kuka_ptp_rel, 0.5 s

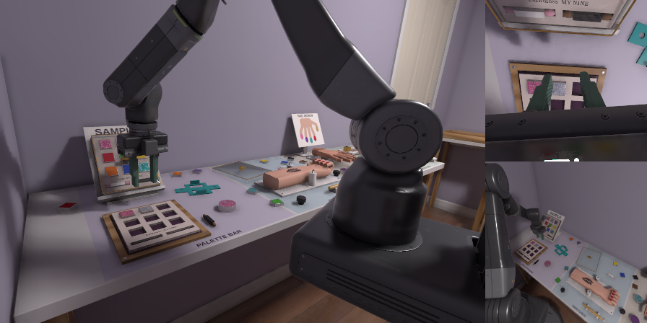R joints -23 48 83 -2 46 33, 578 147 79, 4 -1 -100, -15 -99 0, 38. Torso joints 476. Base. Camera 3 514 318, 56 -78 -27, -80 -59 5

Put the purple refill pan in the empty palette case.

PTP_REL {A1 12.97, A2 0.17, A3 -2.97, A4 1.29, A5 -0.60, A6 -24.87}
